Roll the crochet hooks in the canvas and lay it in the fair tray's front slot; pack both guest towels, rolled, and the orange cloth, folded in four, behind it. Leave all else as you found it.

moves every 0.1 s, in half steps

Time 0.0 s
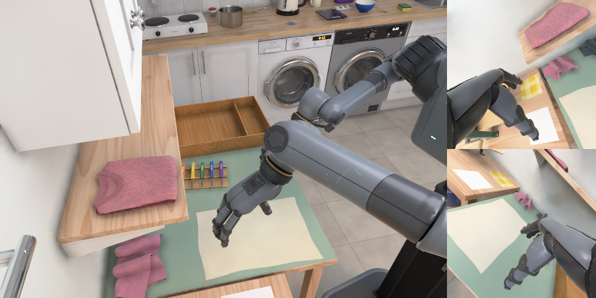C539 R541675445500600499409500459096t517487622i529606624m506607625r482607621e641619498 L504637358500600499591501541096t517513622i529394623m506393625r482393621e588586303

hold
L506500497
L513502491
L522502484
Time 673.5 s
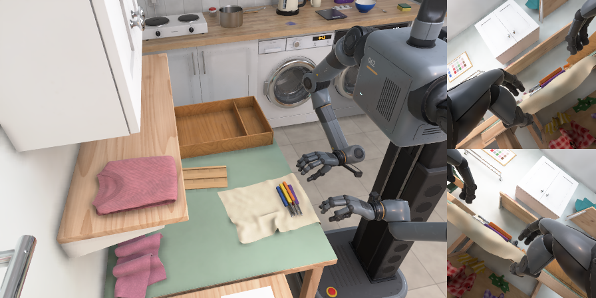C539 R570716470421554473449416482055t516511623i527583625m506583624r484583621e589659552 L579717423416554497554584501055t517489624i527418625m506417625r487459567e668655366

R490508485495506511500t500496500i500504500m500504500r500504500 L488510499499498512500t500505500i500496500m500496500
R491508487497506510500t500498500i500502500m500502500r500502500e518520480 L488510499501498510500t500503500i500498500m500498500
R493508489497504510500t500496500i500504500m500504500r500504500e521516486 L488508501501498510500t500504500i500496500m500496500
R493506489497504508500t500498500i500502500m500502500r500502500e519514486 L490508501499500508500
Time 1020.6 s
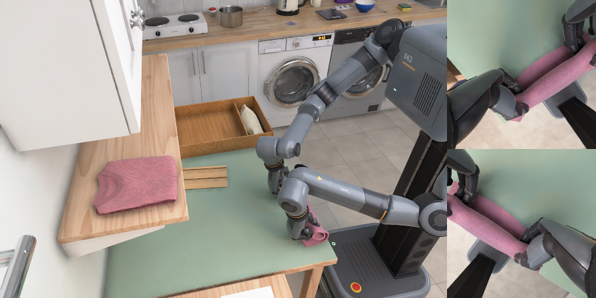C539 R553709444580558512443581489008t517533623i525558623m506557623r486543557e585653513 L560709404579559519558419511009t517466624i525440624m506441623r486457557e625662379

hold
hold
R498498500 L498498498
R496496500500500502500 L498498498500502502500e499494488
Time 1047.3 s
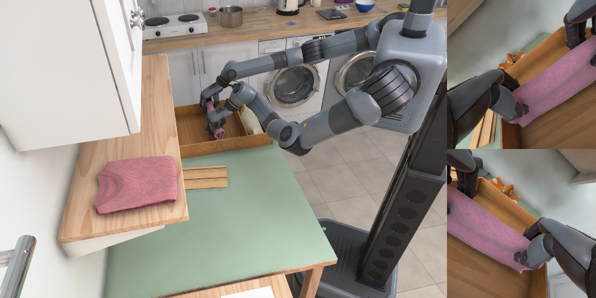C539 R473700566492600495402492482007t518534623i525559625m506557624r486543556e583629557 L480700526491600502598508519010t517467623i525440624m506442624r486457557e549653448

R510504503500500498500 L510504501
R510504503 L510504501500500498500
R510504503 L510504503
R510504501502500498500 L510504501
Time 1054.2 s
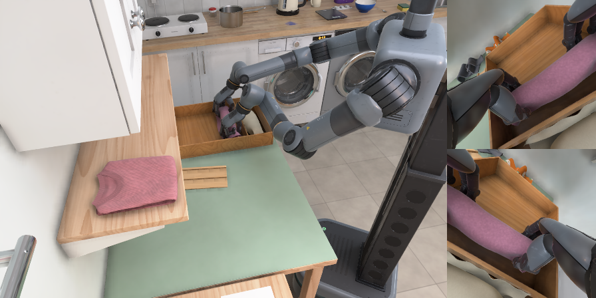C539 R490708570510599498402510481030t517523624i526570624m506570624r487540567e594634569 L498708530509599506598490519030t517477623i526431625m506430624r487460566e553657447

R490500499501500506500t500495500i501505500m500506500 L492500497498500504500t500505500i501493500m500494500
R490500497t500498500i500502500m500502500 L490500497499500506500t500501500i500497500m500498500
R492500497498500504500t500494500i501506500m500506500 L490498499t500506500i501494500m500494500
R492500497498500504500t500498500i500502500m500502500 L492500499498500504500t500502500i500498500m500498500
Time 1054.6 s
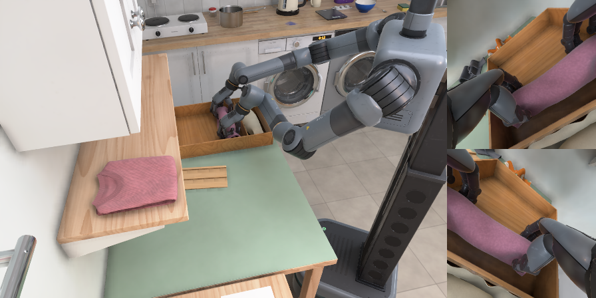C539 R488708569507600498402507481038t517520624i526574625m506574624r487540567e593634568 L496708529506600505598493519038t517481623i526426625m506426624r487460566e552656447

R494500499498500504500t500493500i501506500m500506500 L494500499498500504500t500506500i501494500m500494500
R494498499498500504500t500498500i500502500m500502500 L494498499500500504500t500502500i500498500m500498500
R494494499500500504500t500495500i500504500m500504500 L494494499500500504500t500505500i500496500m500495500
R494488499500500504500t500498500i500502500m500501500 L494488499498500504500t500502500i500498500m500498500
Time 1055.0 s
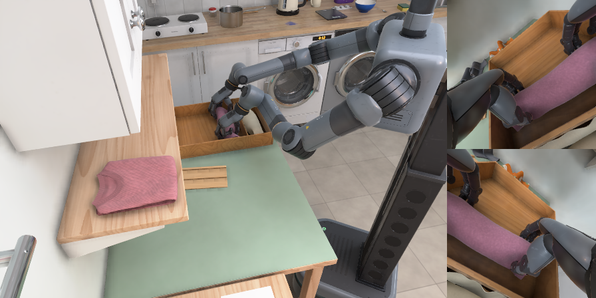C539 R486707569504600497402503481049t516514624i527580625m506580624r487540567e593635567 L494708529503600505598497519049t516486624i527421625m506420625r487460567e552656447

R494480499t500496500i500503500m500503500 L494480499t500503500i500497500m500497500
R496474500498500502500t500498500 L496474498500500502500
R496470500498500504500t500498500i500502500m500503500 L496470498500500502500t500503500i500497500m500498500
R498468500m500501500 L498468498498500504500t500502500i500499500
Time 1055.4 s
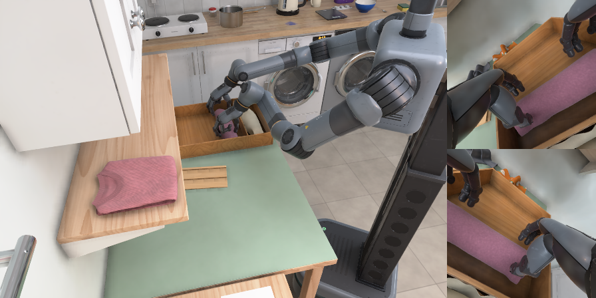C539 R485702569501600497402501481055t516511624i527582625m506583624r487540567e594633570 L493702528501600504598499519055t516489624i527417625m506417625r487460567e551655446

R500466498498500504500 L500466500499500506500i500499500
R502464498499500508500t501501500i500499500m500499500 L502466500499500506500t501499500i500501500m500501500
R504464502499500510500 L502464502499500508500
R504460502497500510500i500499500 L504460502497500510500m500501500e490492497
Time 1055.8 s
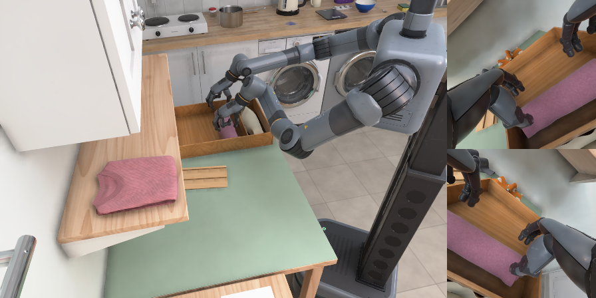C539 R485695569496600496402495481055t517511624i527582625m506583624r487540567e598633574 L493695529495600503598504519055t517489624i527417625m506418625r487460567e550655446

R504456502497500510500t500505500i500498500m500498500r500500499 L506456501497500510500t500495500i500502500m500502500
R506456501497500510500t500502500r500499500e525488528 L506454499499500510500t500498500
R508458501499500508500t500504500i500498500m500498500r500500499 L506458499499500510500t500496500i500502500m500502500
R506460501499500508500t500499500i500499500m500500501r500500501 L506462501497500508500t499500500m500501500
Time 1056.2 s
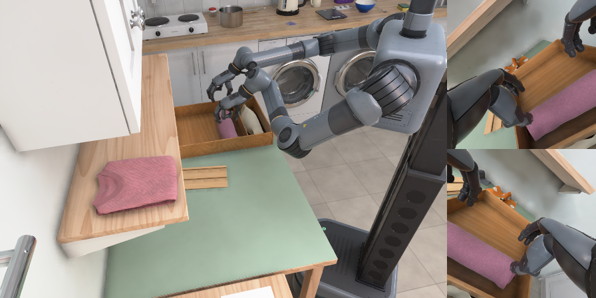C539 R486685569489599495403488481050t517514624i527580625m506581624r487540566e604631580 L494685529487599502597512519051t517486624i527419625m506419625r487460567e548653445

R506466499499500506500m500499500 L506466501497500506500
R504472502499500506500 L506472501498500504500t500501500
R504478502498500504500 L504478502500500504500
R504484500 L502484502500500504500
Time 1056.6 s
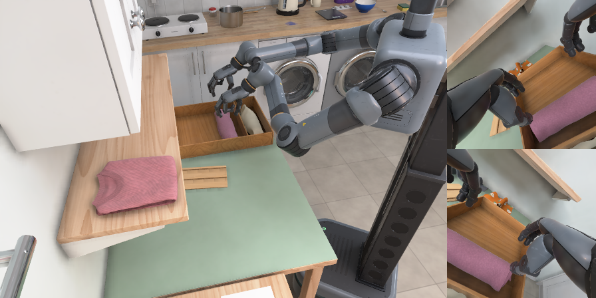C539 R487678569484599494403483481050t517513624i527580625m506580625r487540567e607630583 L495679529483599501597516519050t517486624i527420625m506420625r487460567e547652446

L500490500
hold
R500500500500500502500 L500500500
hold
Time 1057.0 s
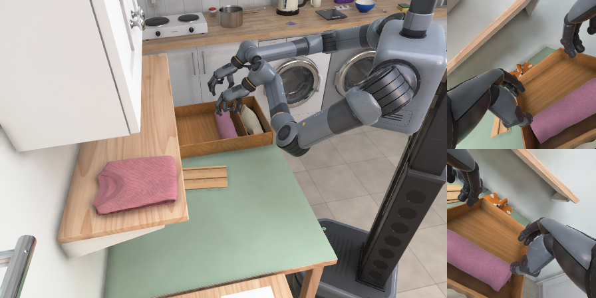C539 R487677569483598494403483481050t517513624i527580625m506580624r487540567e608630583 L495677529482598501597517519050t517487624i527420625m506420625r487460567e547652446

hold
R500496498t500501500 L503496492500502500500
R501492494502500502500 L504492483502506500500t500499500
R501488490504500504500 L503486476506510501500i500501500
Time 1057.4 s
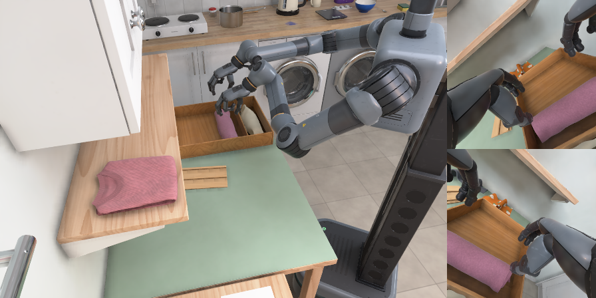C539 R487677569483598494403482481050t517514624i527580625m506580624r487540567e608630583 L495677528482598502597517517050t517486624i527420625m506420625r487460567e547653444

R503488488506500503500 L505482469508512501500i500501500
R505484485509500505500t500504500i500498500m500498500r500500499 L506478461508514501500t500496500i500502500m500502500
R504480483509500507500t500501500 L507476453510516501500t500499500e499508428
R504478479509500509500t500504500i500498500 L510470445512520503500t500496500i500502500m500502500e501506413
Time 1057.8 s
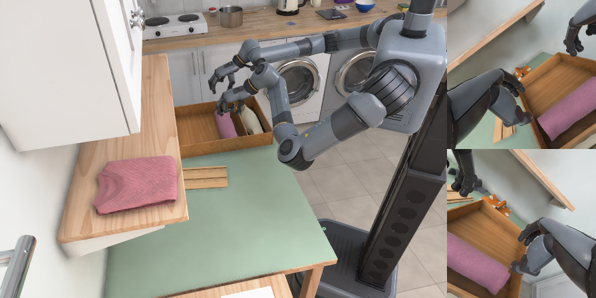C539 R488673566479598500404479480046t517516624i526579625m506579625r487540566e610630584 L496672520482598510598517507046t517484624i526421625m506421625r487460567e547655431

R506476477511500509500t499500500i500500501 L512468440512522503500t500501500i500500501m500501500e508506407
R507478475511500509500t500504500i500498500m500498500 L511466436514522503500t500501500i500501500e516502406
R505480475511500509500t500499500i500499500m500499500r500500501 L510468439514524503500t499500500
R505484475513502509500t500499500i500498500m500499500 L510470439514524503500t500499500m500501500
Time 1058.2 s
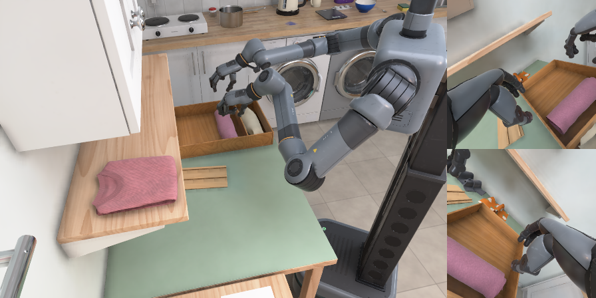C539 R489668561472596508406474478043t517518624i526577625m506577624r487540566e612632584 L499665507483596524598520492045t517484624i526423625m506422625r487460567e550656410

R505486475513502509500t500499500 L510470441514522503500t500499500m500501500
R505488473513500511500t500505500i500497500m500498500r500500499 L510470441512522503500t501496500i500502500m500502500
R505488473513500511500t500502500i500498500r500500499 L510472441512522503500t501500500i500501500m500501500
R505490473513500511500t500504500i500497500m500498500 L510472441512522501500t500499500
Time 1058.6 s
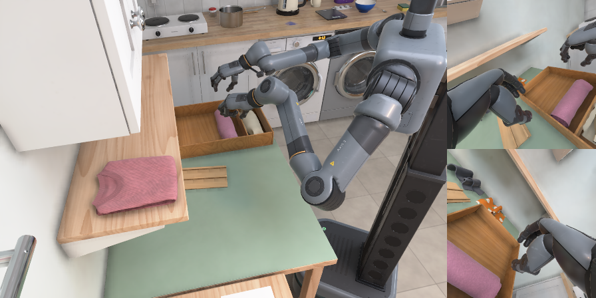C539 R490665556465592518408470476039t517519624i526575625m506576624r487540566e613636583 L501658494486592536595523477041t517482624i526424625m506424625r487460567e558652390

R503488474515500510500t500500499i500499500 L508474441512522501500e546462417
R501490474515500510500t500500499m500499500r500500501 L508474443514522503500e550456420
R501492472513500511500t500500501m500498500 L508474443514522503500
R501492470513500511500t500500501 L506474443512522503500
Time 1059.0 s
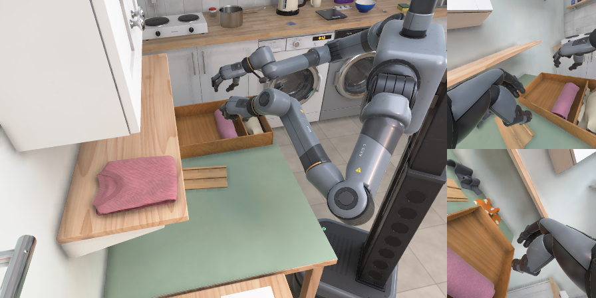C539 R490663550458586528410465473037t517520623i526574625m506574624r487540567e613640580 L503652482492588547589527464042t517482624i526424625m506424625r487460567e569643372

R501492470513500511500t500501500i500498499m500498500 L506476443512522503500
R499494472513502511500 L506476443512522503500t500495500i500502500m500502500r500500499
R499494472515502510500t500502500i500498500m500499500 L506478443514522501500t500499500r500500501
R499494470515500510500t500504500i500499500m500499500r500500499 L506478445514522501500t500496500i500502500m500502500r500499500
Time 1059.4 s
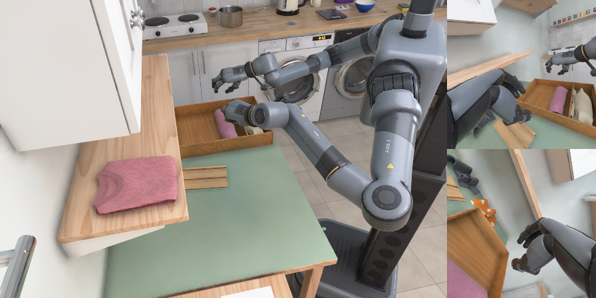C539 R490661544451579537413461470034t517521623i526572624m506572624r487540567e612644577 L505647469500583556581533452038t517479624i526425625m506425624r487460566e580629360

R499496470513500511500t500501500m500499500e493508487 L505478447512520503500t500502500i500501500m500501500r500500501
R497500474511500509500t500503500i500499500m500498500 L503480451510518503500i500499500m500499500
R498500478511500509500t500506499i500497500m500496499r500500498 L504482459510518501500t500502500i500499500m500499500
R498500480509500507500t500501500i500501500m500499500r500500501 L505486467510516499500
